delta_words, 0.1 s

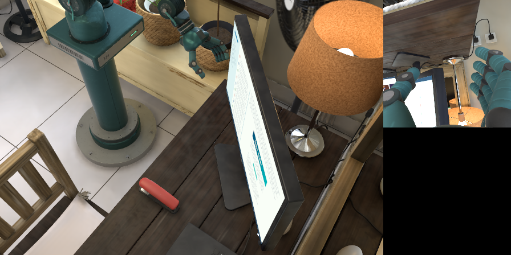R 73 960 943, 58 67 -47, 70 -11 70, 85, tips 0 -55 145, 35 49 146, 12 49 146, -12 49 146, -35 49 146. Camera 1093, 0 82 57, 100 0 0

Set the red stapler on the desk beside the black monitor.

R left 39 near 42 tipnear 1 ccw 3 tipleft 2 close 6t500503500i500498500m500498500r500498500l500498500
